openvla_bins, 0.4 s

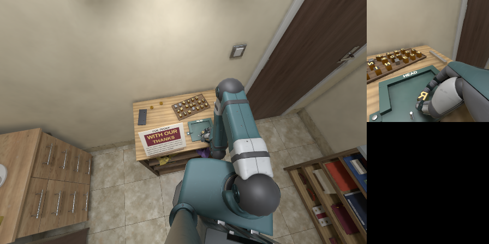R 134 71 993, -53 0 85, 60 -70 37, 9, tips 16 29 124, 16 62 126, 6 44 71. Base. Head 14 63. Camera 950, 0 -45 -89

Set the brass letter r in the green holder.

128 127 128 100 151 62 0 128 128 128 128 128 128 128 128 126 128 128 128 128 128
